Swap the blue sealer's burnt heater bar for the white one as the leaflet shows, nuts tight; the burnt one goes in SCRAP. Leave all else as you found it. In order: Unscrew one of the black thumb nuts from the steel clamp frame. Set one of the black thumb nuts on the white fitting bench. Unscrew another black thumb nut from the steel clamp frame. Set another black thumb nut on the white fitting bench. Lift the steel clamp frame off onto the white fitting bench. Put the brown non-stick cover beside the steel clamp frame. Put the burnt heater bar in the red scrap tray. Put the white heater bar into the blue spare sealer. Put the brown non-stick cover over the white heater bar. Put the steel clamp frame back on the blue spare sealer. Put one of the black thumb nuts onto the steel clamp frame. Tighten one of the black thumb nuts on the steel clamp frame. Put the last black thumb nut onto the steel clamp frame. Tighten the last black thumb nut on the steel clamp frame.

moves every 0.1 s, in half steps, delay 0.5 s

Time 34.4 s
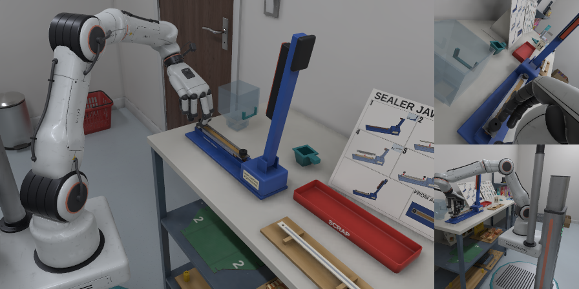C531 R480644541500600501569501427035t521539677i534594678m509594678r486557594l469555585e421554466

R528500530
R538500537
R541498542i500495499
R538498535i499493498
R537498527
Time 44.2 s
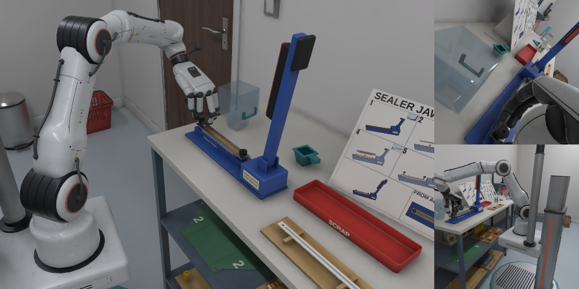C531 R487644544500600500569500427033t521540677i533594678m509594678r486557594l469555585e424557471

R499496496502434498500t500502499i500499499m500499499
R499496496502428500500t500510497i500497498m500497498r500500497l500501498
R499496496500430500500t501516496i499494498m500494497r500500496l501500496
R499496496502440498500t501516495i499493498m500493497r500500496l501501496
R500496498502454498500t499515495r500500496l501501496
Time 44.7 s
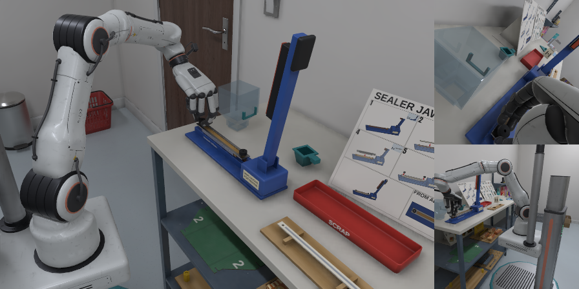C531 R487645545500600499578500437020t521546677i533587678m509587678r486557594l470555585e422555468

R500494498502474498500i499492498r500500496l501501496
R500492498t496515496r500501496
R500490498r500501496l500501497
R500488500t495515496r499501496l500500497
Rr499501496l500501497
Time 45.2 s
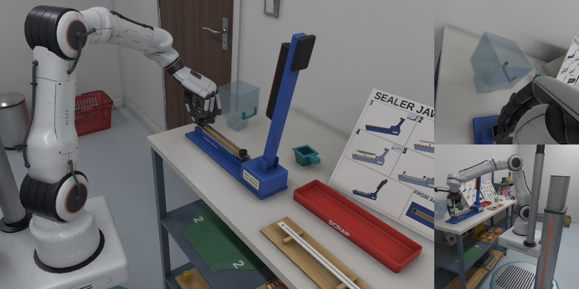C531 R486645544500600499600500494015t524548676i534586678m509584677r486557590l470556581e416547450

hold
R501500496t500509497i499496498m500494498r500502497l500501498
Rl500501498
R498496498r500502498
R495480495t501510497r499502499
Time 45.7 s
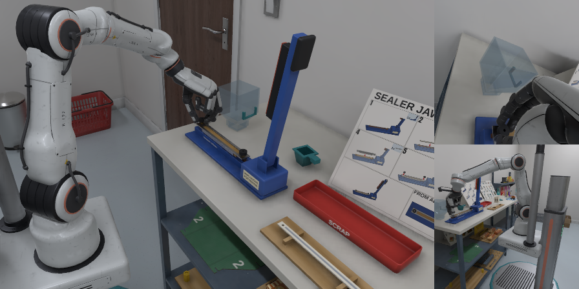C531 R486644544500600500600500505015t522549676i534585678m509585677r486558584l470557576e415546447

R485464492
R454472480
R423492470t501511497
R410512466t501513496i498495498m499493497
R416530467t501514496i498494499m499492497
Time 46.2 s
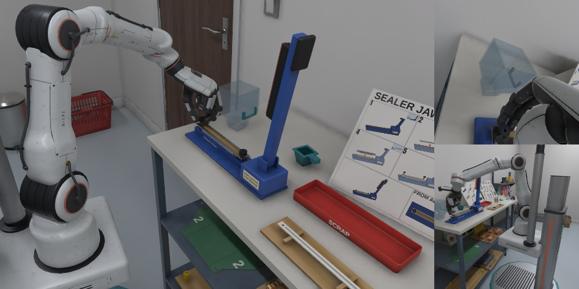C531 R486643544500600500600500505016t520548676i534584677m509586678r486560580l469559572e415546447

R441556476t501515495i498493498
R468570486i499493498m500492497
R487562494t501512496i499494498m500493497
R496542498t501513496i499493498m500492497
R500528498t501514496
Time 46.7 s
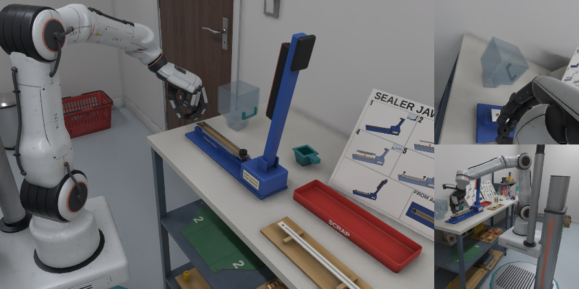C531 R472639539501600501600499505016t521549676i534585677m509586677r485561579l469559572e410544437

R501526496t501512497i499494498m500493497
R498520498t500509498i499495499m500494498
R498512498
R500504498t500510497
Rt501511497i499494498m500493497
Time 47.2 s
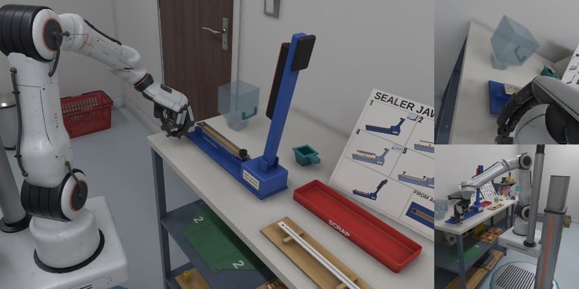C531 R463654536501600500600499505015t521549676i534585678m508586677r485561579l469559572e409544438

Rt501513496m500492497
Rt501515495i498493497
R500504498t501511497i499495498m500494498
Rt500504499i500498499m500498499
Rt500499500i500500501m500501500
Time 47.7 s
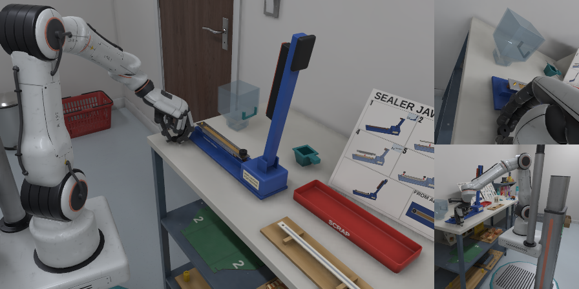C531 R463658536500600500600500505016t521549676i534585678m509586678r485561579l469559572e410544440

Rt500498500i500501500
Rt500497500i500502500m500501500
Rt500497500i500503500m500502500
Rt500493500i500507500m500506499r500499502l500499502
Rt500489501i500511500m500510500
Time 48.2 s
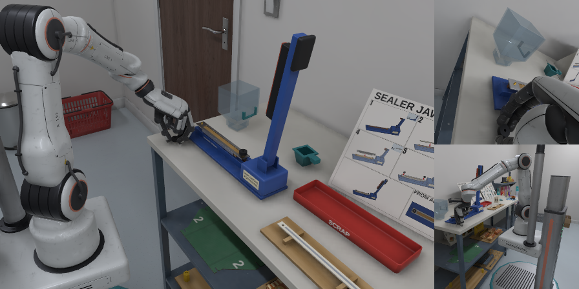C531 R463658536500600500600500505016t521549676i534585678m509586678r485561579l469559572e410544440

Rt501487501i500511500r500497508l501497507
Rt501488502i499508501m500502501r500498506l501498505
R500500498i499502500m500499500l502497505
R498482498t500497501i500501500r500499507l501499506
R499458496t500509499i500496500m500497499r500499504l501500503
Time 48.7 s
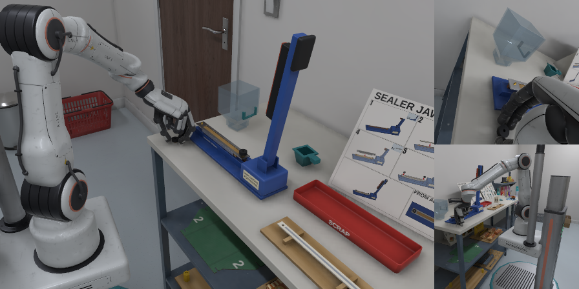C531 R463658536500600500600500505025t521545675i534590677m509592677r486560581l468559573e410545440

R501426496t501518496i500493499m500494498r500501498l500502498
R507410493500504500500t501519495i499492498m500493497r500500496l501501496
R520410484500514500500t499493501i501500500m500503501r500500503l500500503
R531424476500526502500i501503501r500500503l500500502
R542452469500534502500r500500503l500500503
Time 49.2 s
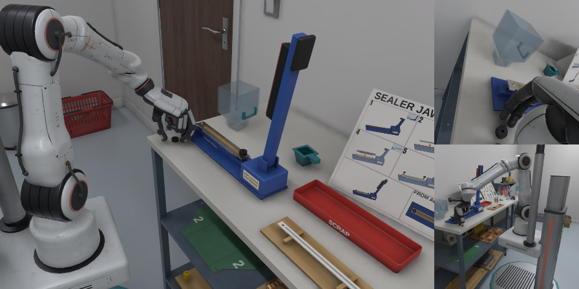C531 R463656536500600500600500505042t522534677i533599678m509596678r486557591l470555583e410544439

R547478466498536500500t500496501r500500502l501500502
R547496464498538500500
R547500464498538500500
R549500464498538500500
R549500464498538500500
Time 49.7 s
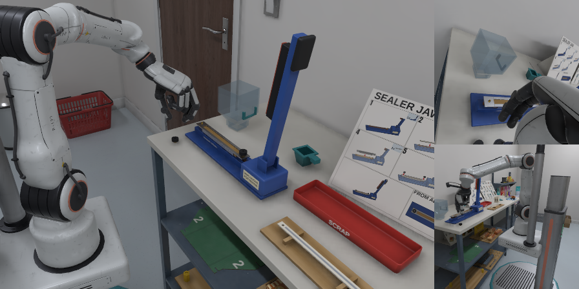C531 R468634532500600501600500492035t521539676i534595678m509595678r486557591l469556583e408544432

R547500464498538500500
R547500464498538498500
R547500464498538498500
R545500463498536500500
R547500464498538500500
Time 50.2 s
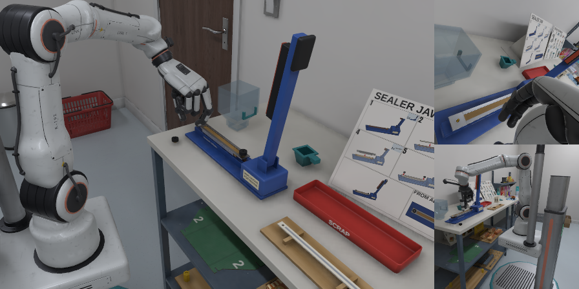C531 R481633523499600501591501457037t521537677i534595678m509596678r486557593l470556585e411544437

R547500464498538500500
R547500466500536500500
R547500466500536498500
R545500463498538500500
R545500463498538500500
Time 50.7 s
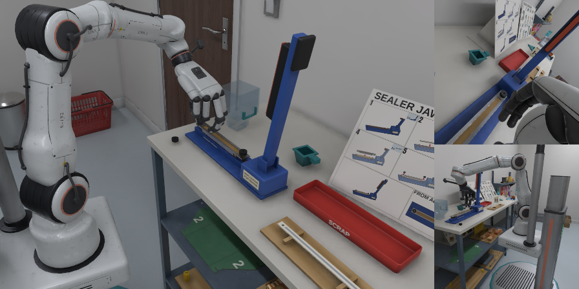C531 R493633513500600500570501429037t521537677i534595678m509596678r486557593l470556585e416546444

R547500464500536500500
R545500465500536500500
R545502465498536500500
R541508467498534500500
R527520477500522498500
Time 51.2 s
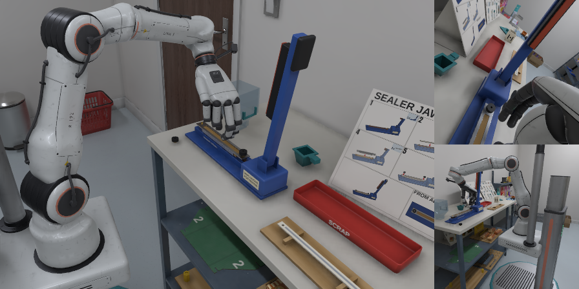C531 R506633504500600500540501408037t521537677i534595678m509596678r486557593l470556585e425549451

R512528487500510498500
R503518494
R500506498500500500500
hold
R498498498
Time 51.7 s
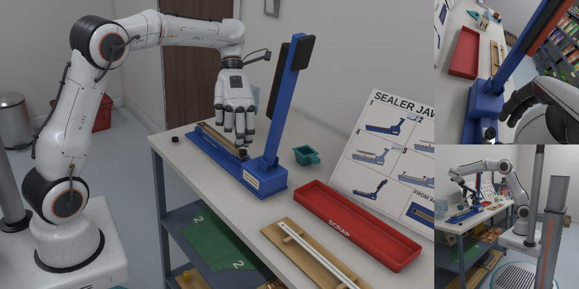C531 R518635496500600500508500400037t521537677i534595678m509596678r486557593l470556585e436554456

hold
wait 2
R496498498
hold
R498498498
hold
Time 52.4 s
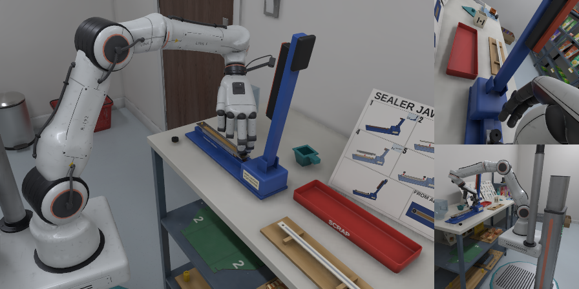C531 R519638495500600500506500400037t521537677i534595678m509596678r486557593l470556585e438555457

hold
R500512498
R502524500
R500526500
R500520498
R498514498
R500510498
R498504498
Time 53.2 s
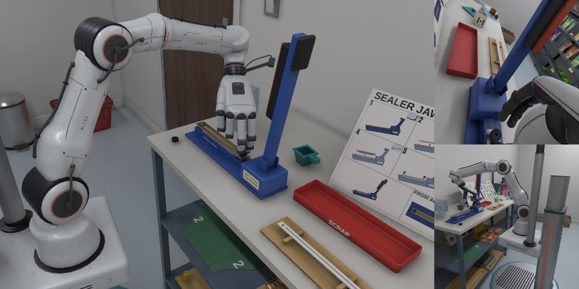C531 R519639495500600500506500400037t521537677i534595678m509596678r486557593l470556585e438555457

hold
hold
hold
R500498498t500506500i500496500m500495500
R502496500t500511500i500490500m500489500
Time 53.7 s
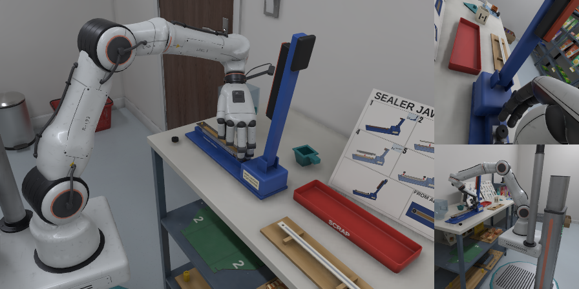C531 R519645495500600500506500400037t521537676i534595678m509596678r486557593l470556585e440556458

R502496500t500512500i500489500m500488500
Rt501500500i499500500m500499500
Rt501507498i499498499m500497498r500500499l500500499
R498496498500498500500t502519493i498492497m500492495r500500496l500500496
R498496498500486500500t503529490i498486496m499486494l501500496
R498496498500470500500t502524491i498488496m499488495r500500496l501501496
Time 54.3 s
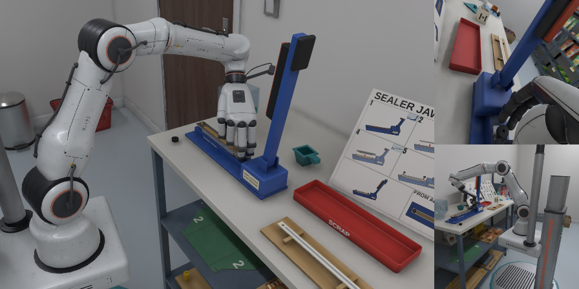C531 R520645496500600500506500400021t521545677i534588678m509588678r486557593l470556585e440556458

R499496496500454498500t501521493i499490497m500490496r500500496l501501496
R499496496500444498500t501523492i498488496m500490496r500501496
R499496496500440500500t502527490i498487496m500488495r500501496l500501497
R499496496500442500500t502530488i497485495m500487494r500501496l500501497
R498496498500450498500r500501496l500501497
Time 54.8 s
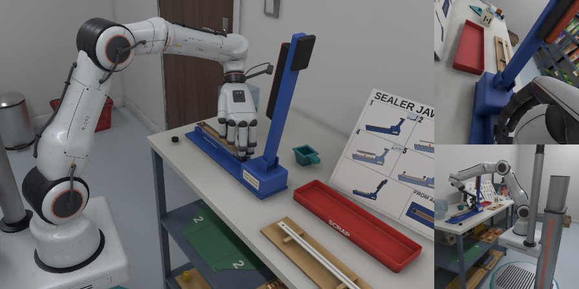C531 R519645496499600500514500401015t522549676i533586677m508585677r486557590l470556581e439555458

R498496498500462498500r500501497l500501497
R500496498500478498500r499501497
hold
Rr499502499l500501499
hold
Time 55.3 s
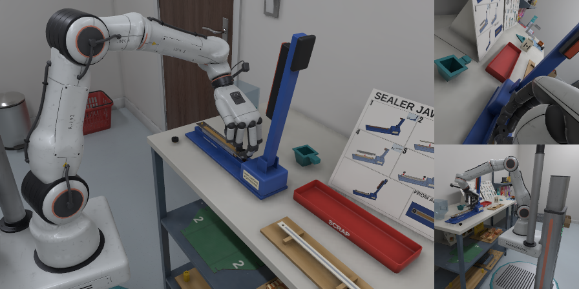C531 R519645496499600500561500421014t522549676i533585677m509584677r486558583l470558575e428549449

Rt501523492i498489496m499490496
Rt500508498i499496499m500497499r500499500l500499500
Rt500499500i500501500m500501500
Rt500499500i500501500
Rt500499500i500502500m500502500
Rt500499500i500502500
Rt500495500i500506500m500506500r500499502l501500502
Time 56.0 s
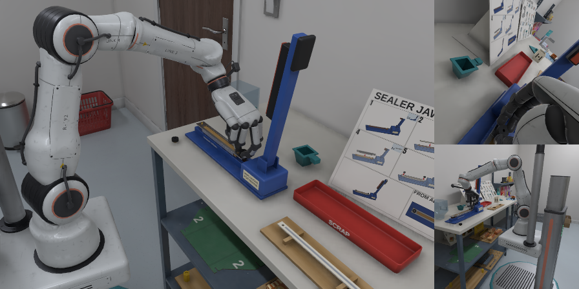C531 R519645496500600500571500430014t522549676i533585677m509584677r485561580l469560572e424547445

Rt500492500m501508500
Ri500504500r500498508l502498507
Rt499497500r500499506l501498504
R493500495i500501500l501497505
R468498482m499501501r500500503l501498504
R447496475502502500500
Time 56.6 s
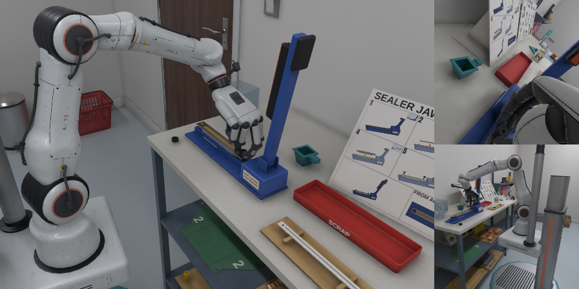C531 R519644496500600500571500430024t522545676i533590678m509589677r486559580l468559573e424547445

R470496494r500500503l501500503
R511498524500502500500r500500503
R535500539r500500503l500501502
R541498544500500502500r500500502
R539500539500502502500i500493499
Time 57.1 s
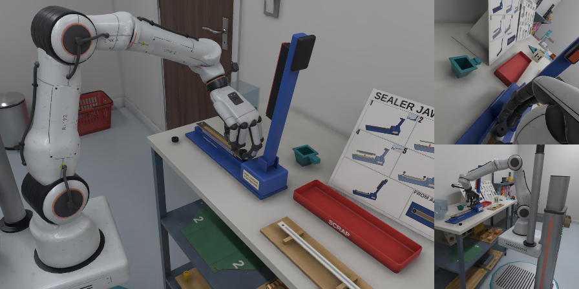C531 R517644494500600499571499430035t521539676i533594678m509595678r486557588l470555581e422546443

R537498529m501495499
R512500485i500499500m501493498
R481498441502502498500i500501500m501495498
R449496441m500499499
R434496467m500501500
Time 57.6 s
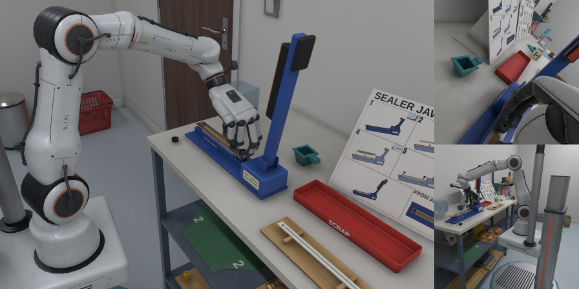C531 R518644498500600499569499428038t521539676i533596678m508599679r486557593l470555584e425548447

R464498501
R509500525
R536500537
R543500544
R541500540i500493499
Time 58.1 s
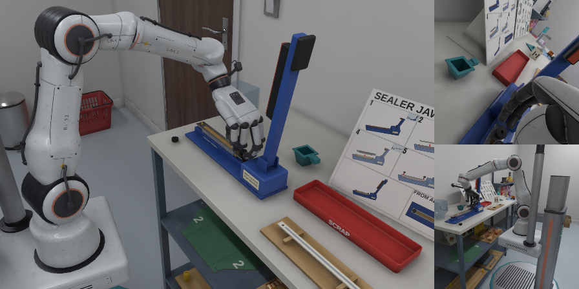C531 R517644494500600500568500427034t521539676i533594678m509593677r486557593l470555585e423546443

R537500529
R512500485i500499500m500493498
R483498443i500501500
R449496443m500499500
R432496467m500501500
